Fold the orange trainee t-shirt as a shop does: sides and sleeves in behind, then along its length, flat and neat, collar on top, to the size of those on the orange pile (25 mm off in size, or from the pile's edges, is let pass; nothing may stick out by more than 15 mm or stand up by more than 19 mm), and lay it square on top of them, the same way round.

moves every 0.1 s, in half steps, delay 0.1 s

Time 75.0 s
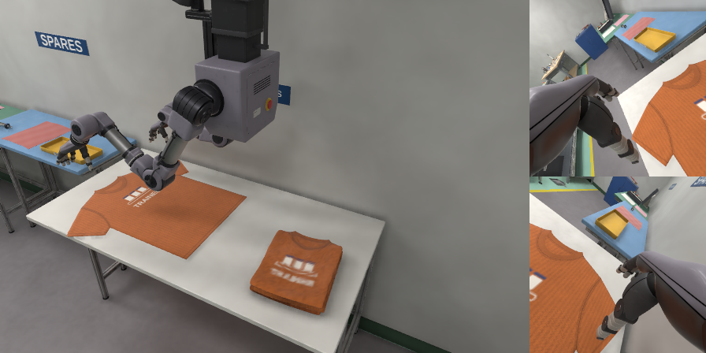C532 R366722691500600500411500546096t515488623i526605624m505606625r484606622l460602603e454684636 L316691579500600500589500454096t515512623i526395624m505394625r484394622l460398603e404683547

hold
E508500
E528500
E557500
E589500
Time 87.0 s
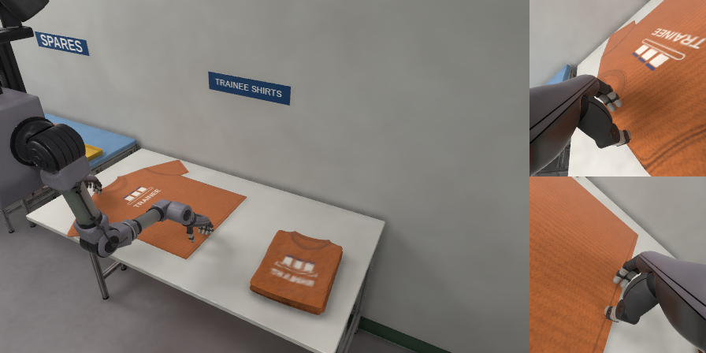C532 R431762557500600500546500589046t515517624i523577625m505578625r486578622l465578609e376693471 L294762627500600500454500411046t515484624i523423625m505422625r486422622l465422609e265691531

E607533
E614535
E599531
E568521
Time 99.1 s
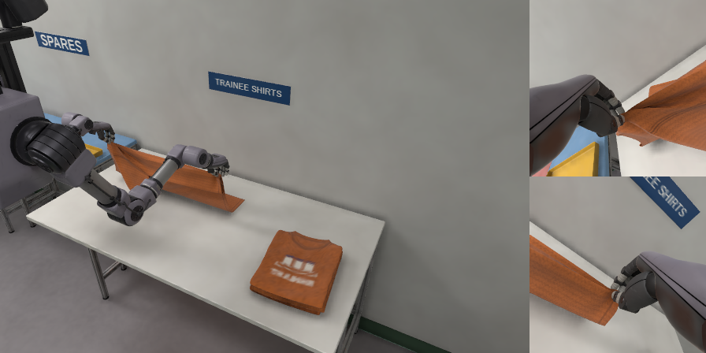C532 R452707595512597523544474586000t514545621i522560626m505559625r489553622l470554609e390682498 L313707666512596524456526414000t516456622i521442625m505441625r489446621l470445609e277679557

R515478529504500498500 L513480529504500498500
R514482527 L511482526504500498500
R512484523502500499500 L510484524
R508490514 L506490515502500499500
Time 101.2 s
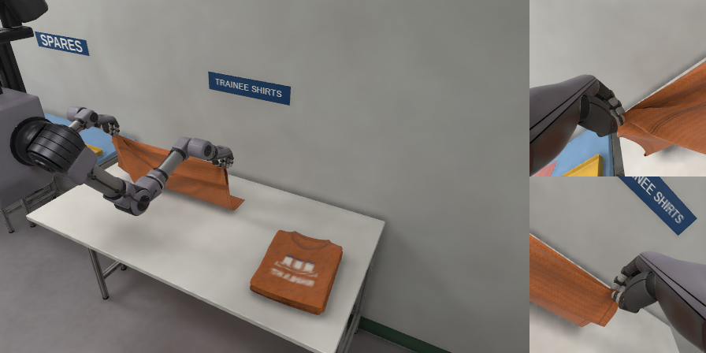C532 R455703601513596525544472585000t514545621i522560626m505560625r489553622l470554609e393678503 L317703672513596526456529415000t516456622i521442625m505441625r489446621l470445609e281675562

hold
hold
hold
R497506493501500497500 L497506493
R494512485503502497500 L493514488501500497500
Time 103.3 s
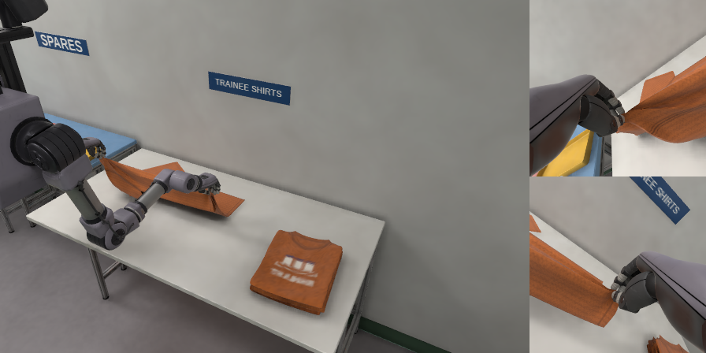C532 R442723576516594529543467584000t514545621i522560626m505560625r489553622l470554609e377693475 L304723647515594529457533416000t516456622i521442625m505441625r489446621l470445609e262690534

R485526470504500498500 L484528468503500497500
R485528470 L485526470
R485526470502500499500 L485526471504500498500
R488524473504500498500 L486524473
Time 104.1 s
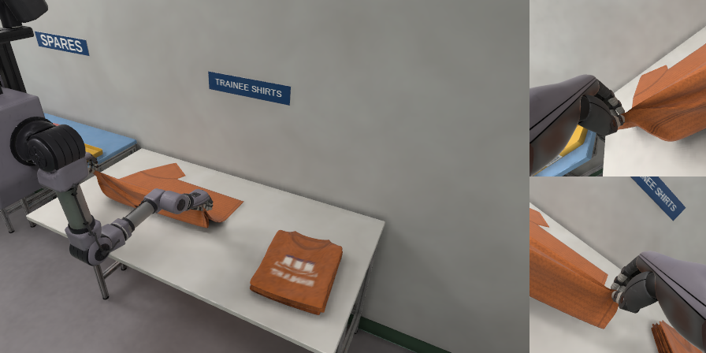C532 R436734564518593533543462582000t514545621i522560626m505560625r489553622l470554609e370694462 L297734635517593533458538417000t516456622i521442625m505441625r489446621l470445609e255691521

R492518482502500499500 L493516484
R494514487 L494512485502500499500t503478489
R497508493 L496508491
R498502496
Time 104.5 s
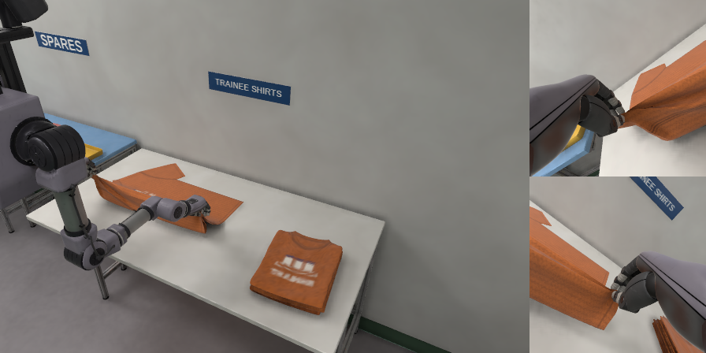C532 R434738560518592534542461582000t514545621i522560626m505560625r489553622l470554609e369694459 L296737631518592535458539418000t516456622i521442625m505441625r489446621l470445609e253691518

L501500502
hold
hold
hold
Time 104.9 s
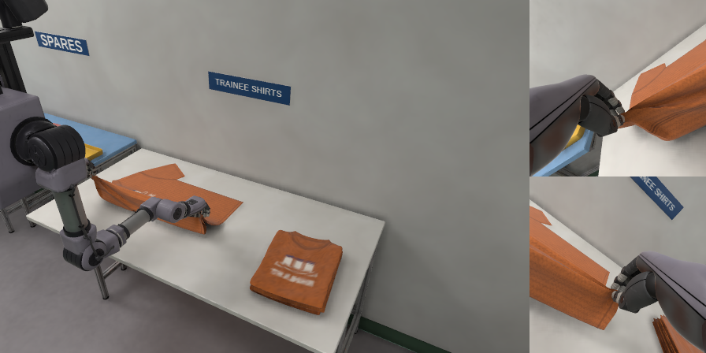C532 R434738560518592534542461582000t514545621i522560626m505560625r489553622l470554609e369694459 L296737631518592535458539418000t516456622i521442625m505441625r489446621l470445609e253691518

hold
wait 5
R498504495500498500500 L496504495
R495506489 L493508488
R493510484 L490512482498500501500
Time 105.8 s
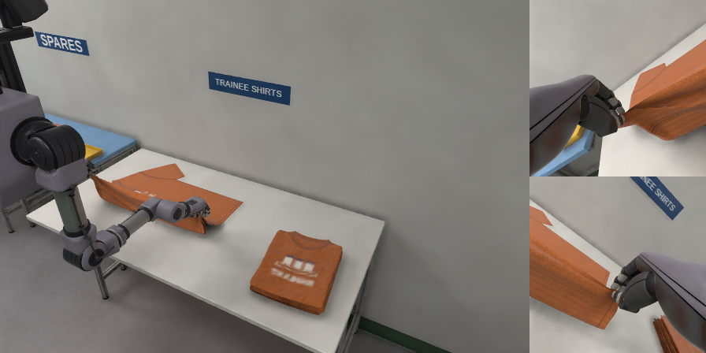C532 R434738559518592535542461582000t514545621i522560626m505560625r489553622l470554609e369694457 L295738630518592535458539418000t516456622i521442625m505441625r489446621l470445609e253691517

R490514482 L490512482
R489516481498500501500 L490514482
R489518479 L489518479
R490518476 L488520477498500501500
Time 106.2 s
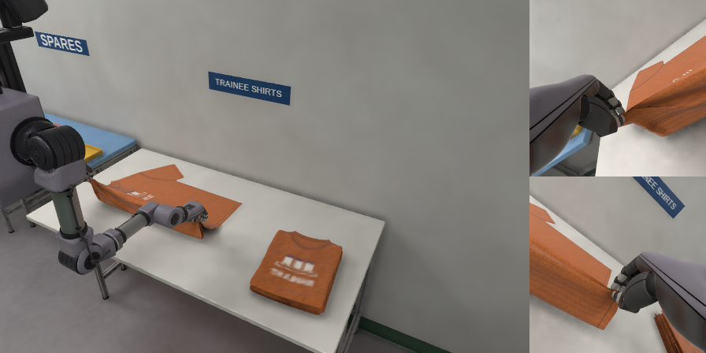C532 R431742555518592534542462582000t514545621i522560626m505560625r489553622l470554609e367694454 L293742626517592534458538418000t516456622i521442625m505441625r489446621l470445609e251691514

R489522474498500501500 L488520477
R487522475 L487522475
R487524475 L487524475
R486526473 L486526473498500501500
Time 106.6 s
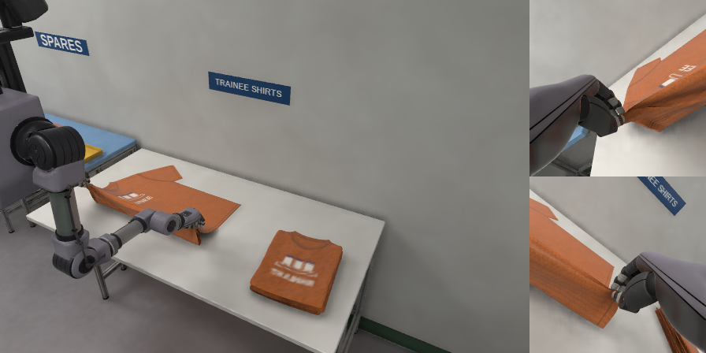C532 R429746550517593533542462583000t514545621i522560626m505560625r489553622l470554609e365694450 L290746621517593533458537417000t516456622i521442625m505441625r489446621l470445609e249691510

R488528473 L486528473
R488528473498500501500 L486528473
R488528473 L486528473
R486528473 L486528473
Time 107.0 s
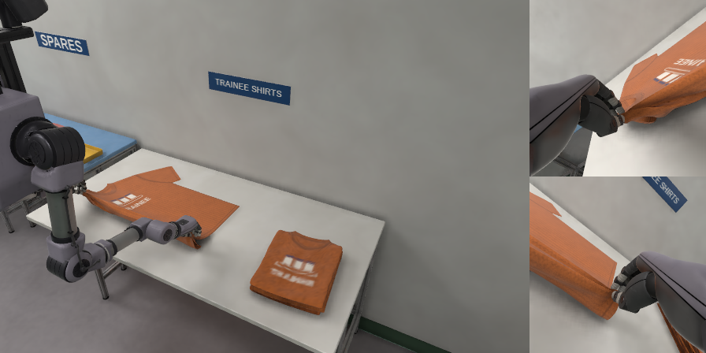C532 R426753544517593533542463583000t514545621i522560626m505560625r489553622l470554609e363693446 L287752615517593533458537417000t516456622i521442625m505441625r489446621l470445609e247690506

R487528475 L486528473498500501500
R487528475 L487528475
R487526475498500501500 L487526475
R487524475 L489524474
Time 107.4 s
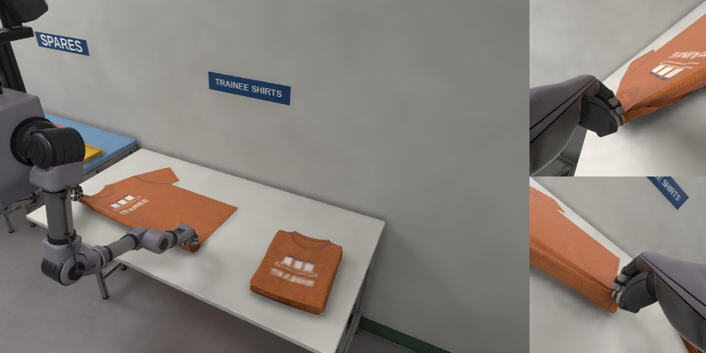C532 R423758538517593532542464583000t514545621i522560626m505560625r489553622l470554609e361692442 L284758609517593532458536417000t516456622i521442625m505441625r489446621l470445609e246690503

R487524475 L487524475498500501500
R490522476 L488522477
R490518478 L488518477
R490516478 L490514478
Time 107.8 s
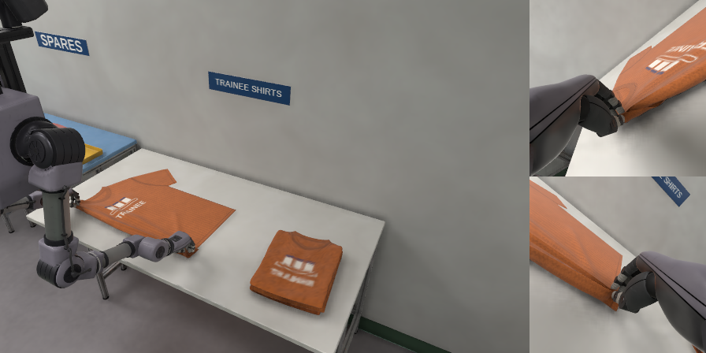C532 R421763533517593532542464583000t514545621i522560626m505560625r489553622l470554609e360691440 L282763604516594531457535417000t516456622i521442625m505441625r489446621l470445609e245689500

R489514479 L489514481
R490512482 L489512481
R492508486 L492508486
R496504491 L496504491
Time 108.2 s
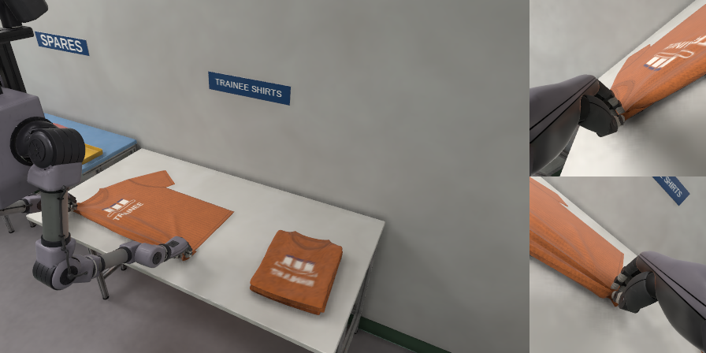C532 R418765529517593532542464583000t514545621i522560626m505560625r489553622l470554609e359691437 L280765600516594531458535417000t516456622i521442625m505441625r489446621l470445609e244689498

L498502496
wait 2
R499502498
Rt504519491i499482494r500501500 L499500498t503480490i499514494
R498500496499500503500t503508497i499489496m500495498r500504500l499503500 L498500496t501491496i499508497m500504498r500497500l499497500
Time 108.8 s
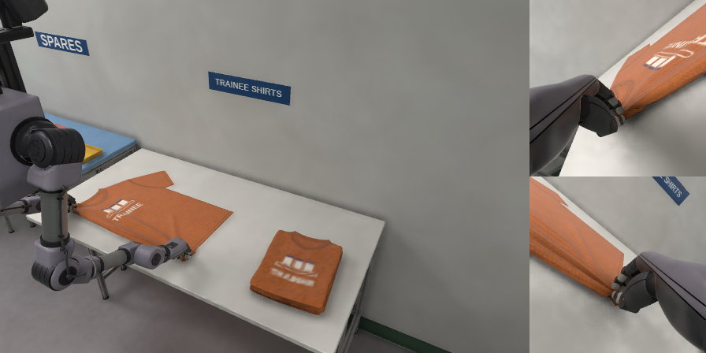C532 R418766529517593532542464583000t514545621i522560626m505560625r489553622l470554609e359691437 L279766600516594531458535417000t516456622i521442625m505441625r489446621l470445609e244689497

R495498493t501494502i500497499m500499500r499507500l499505500 L498500495t500505501i500500499m500499500r499493500l499495500
R495498493t501485503i500504499m500505500r499507499l499506500 L499498492t499514503i501494501m500495501r499490500l499494500
R493498494t501489503i500501500m500501500r500505500l499505500 L499498492t499512503i500496501m500498501r500495500l499495500
R496498495t500488501i500505500m500504500r499506500l499506500 L499498494t500512502i501493501m500495500r500495500l499493500
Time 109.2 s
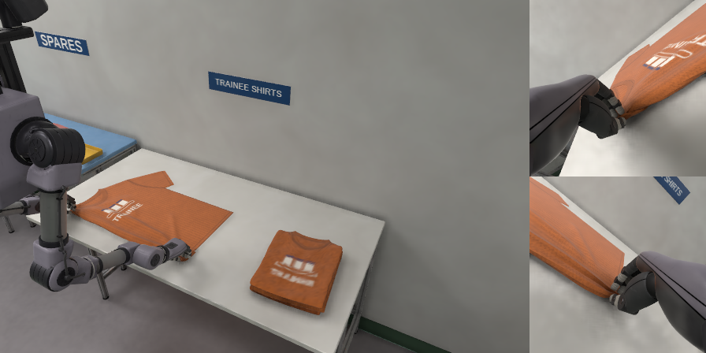C532 R417765528516594531543465583014t515533624i522562625m505562625r488560621l469560609e358690436 L279765598516594531457535417014t515467624i522438625m505438625r488438621l469439609e243688496

R498496495t500497500i500501500m500501500r500503500l499503500 L498496495t500504500i500498500m500498500r500498500l499496500
R498496495t500496500i500504500m500504500r500505500l499505500 L498496495t500505500i500495500m500495500r500495500l499495500
R497496493t500501500i500501500m500501500r500501500l500502500 L495496493t500501500i500499500m500499500r500498500l500499500
R498492495t500497500i500504500m500504500r500504500l499505500 L495492493t500504500i500496500m500496500r500496500l499496500
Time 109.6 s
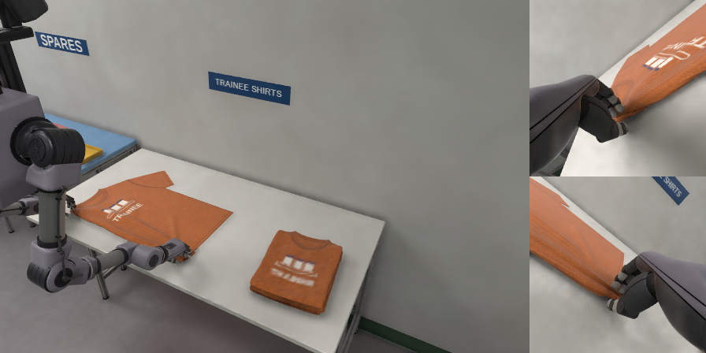C532 R416765526516594531543465583021t515529625i522565625m505565625r488565622l468566609e357690434 L278764597516594531458535417024t515472624i522434625m505434625r488434621l468433609e242688495

R498488495t500499500i500502500m500502500r500502500l500502500 L497488493t500502500i500498500m500498500r500498500l500498500
R496482495498500501500t500495500i500505500m500505500r500505500l499505500 L498482495t500505500i500495500m500495500r500495500l499495500
R497476497496500502500t500498500i500501500m500501500r500501500l500501500 L499476498497500503500t500502500i500498500m500498500r500498500l500498500
R498468501495500502500t500496500i500504500m500504500r500504500l499504500 L500468500495500504500t500504500i500496500m500496500r500496500l499496500
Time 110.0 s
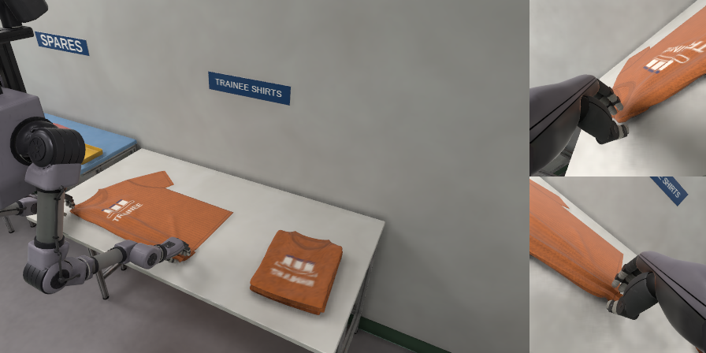C532 R416761525515594530543466584028t515525625i522569625m505569625r487569622l467570609e355689432 L278761596515594530457534416031t515476624i523430625m505430625r487430621l467429609e240686493

R503462507493500503500t500494500i501506500m500506500r499506500l499506500 L505462507493500503500t500507500i501494500m500494500r499494500l499494500
R507456516489500505500t500491500i501509500m500509500r499509500l498508500 L511456515491502504500t500507500i501493500m500493500r499493500l499493500
R512454527488500507500 L516454526487502506500
R517454538486500508500 L522454536485500506500
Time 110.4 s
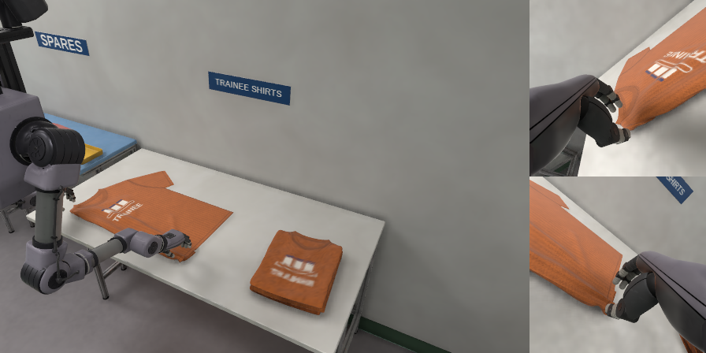C532 R417752528512597523544474586044t515518625i523576625m505576625r487577622l466577610e355689434 L280752598512596523456526414044t515483624i523423625m505423625r487423621l466423609e238686494

R520460546484500507500 L526460543484500509500
R522468549485500506500 L526470545484500509500
R519480544487500506500 L523478542487500506500
R517488534487500506500 L519486533489500505500
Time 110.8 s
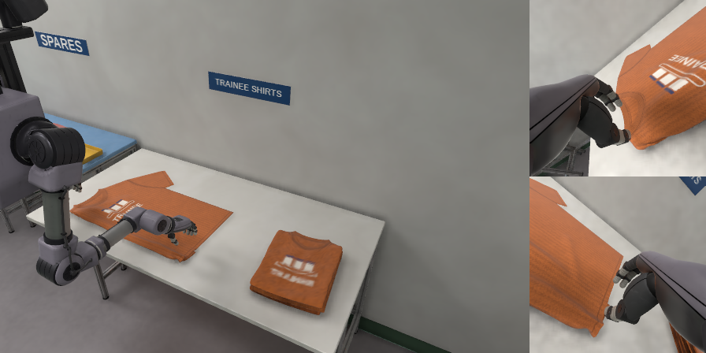C532 R421745537507599513545486588047t515516625i523578625m505578625r486578622l466578609e360693445 L285745607507599513455515412046t515483624i523423625m505423625r486422621l465422609e243689505

R512492523492500506500 L511494521491500504500
L505498511
hold
hold
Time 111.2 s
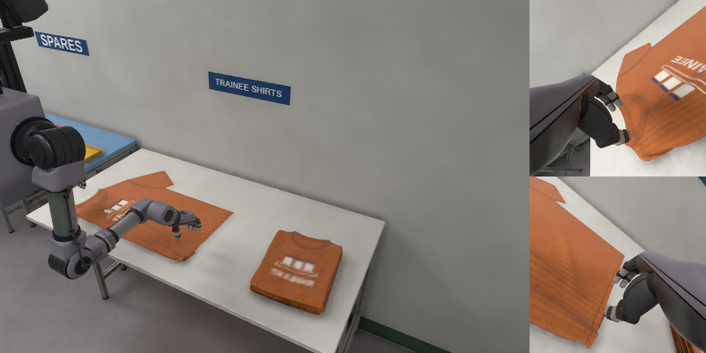C532 R422744540504600509545490589047t515516625i523578625m505578625r486578622l466578609e363693449 L286744610505599509454510412046t515483624i523423625m505423625r486422621l465422609e245690509

hold
R501496502 L500494500
R500484500e499484503 L500484500e502484499
R500470500e499468503 L500470500e504468498
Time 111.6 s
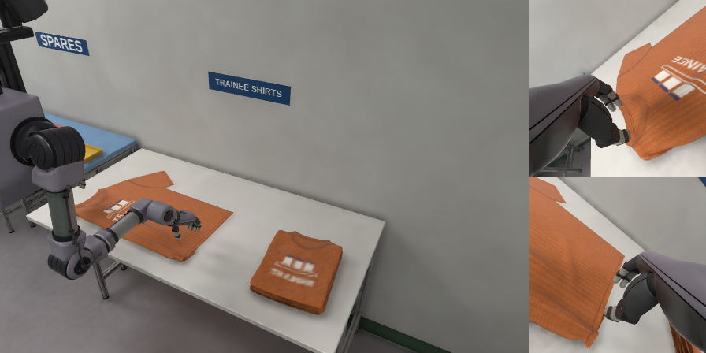C532 R422743540504600509545490589047t515516625i523578625m505578625r486578622l466578609e363692449 L286743610505599509454510412046t515483624i523423625m505423625r486422621l465422609e245688509

R500464500e500460500 L501464502e504462498
R500472500e501468502 L500470500e502470499
R500484500e501484502 Le502484499
R500496500
